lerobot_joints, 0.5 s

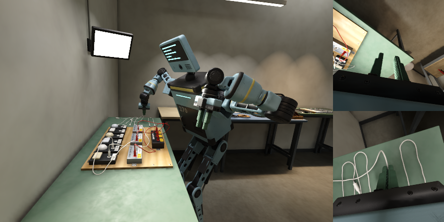R joints 48 122 -63 131 70 -64 -33, 191 -598 53, -18 -41 -90, -90 44 -1, 2. L joints 148 89 -95 127 -81 102 -139, 367 419 244, 20 1 -98, -3 100 0, 27. Torso joints 413. Base. Camera 849 909 443, -51 -83 -21, -86 51 5
{"right_j1.pos": 48.3, "right_j2.pos": 121.9, "right_j3.pos": -63.1, "right_j4.pos": 131.3, "right_j5.pos": 69.8, "right_j6.pos": -64.0, "right_j7.pos": -33.3, "right_grip.pos": 2, "left_j1.pos": 147.7, "left_j2.pos": 89.0, "left_j3.pos": -94.8, "left_j4.pos": 127.4, "left_j5.pos": -80.7, "left_j6.pos": 102.0, "left_j7.pos": -139.3, "left_grip.pos": 24, "t1.pos": 413.2, "forward.pos": 0.0, "left.pos": 0.0, "turn_left.pos": 0.0}

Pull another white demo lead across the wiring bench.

{"right_j1.pos": 47.3, "right_j2.pos": 121.3, "right_j3.pos": -70.8, "right_j4.pos": 134.0, "right_j5.pos": 62.1, "right_j6.pos": -58.4, "right_j7.pos": -27.4, "right_grip.pos": 0, "left_j1.pos": 147.7, "left_j2.pos": 89.0, "left_j3.pos": -94.8, "left_j4.pos": 127.4, "left_j5.pos": -80.7, "left_j6.pos": 102.0, "left_j7.pos": -139.3, "left_grip.pos": 24, "t1.pos": 413.2, "forward.pos": 0.0, "left.pos": 0.1, "turn_left.pos": 0.0}
